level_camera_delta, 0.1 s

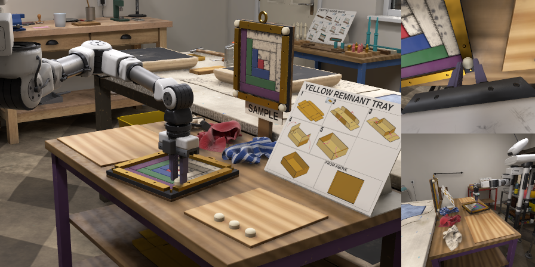R -57 585 1584, 0 100 -1, 72 -1 -70, 25. Base. Camera 642, 0 28 96, 100 0 0

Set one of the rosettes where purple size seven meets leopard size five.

R493501493500500500475 B500500500
